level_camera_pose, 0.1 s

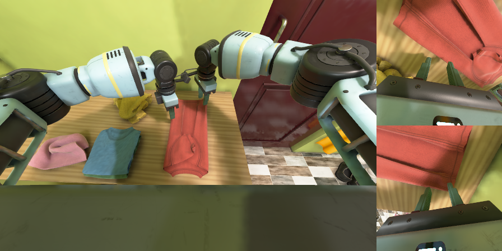R 70 424 440, 1 100 0, -37 0 93, 40. L -77 420 355, -1 100 -1, 37 0 -93, 40. Base. Head 0 56. Camera 485, 0 83 56, 100 0 0
R517606360501600500463500593040 L481605339499600499537500407040 B500500500 E500500

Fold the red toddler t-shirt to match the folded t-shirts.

R518607362501600500475500597040 L482606349499600499526500403040
